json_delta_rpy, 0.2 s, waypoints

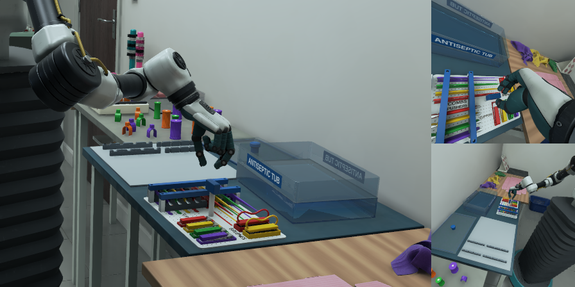R 298 -438 124, 0 0 -100, 59 -81 0, 17, tips 15 30 124, 24 63 126, 6 63 125, -10 40 66, -22 39 60. Base. Camera -784 -1488 542, 70 67 -24, 70 -71 6

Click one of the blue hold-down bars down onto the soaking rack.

{"arm": {"position": {"x": 16.1, "y": 43.8, "z": -14.8}, "rotation": {"roll": 0.1, "pitch": 0.0, "yaw": 13.6}, "thumb": {"thumb_x": 0.2, "thumb_y": 0.5, "thumb_z": 0.1}, "middle": {"middle_x": 0.0, "middle_y": 0.3, "middle_z": 0.0}, "ring": {"ring_x": 0.0, "ring_y": 0.0, "ring_z": -0.1}, "little": {"little_x": 0.3, "little_y": 0.0, "little_z": 0.1}}}
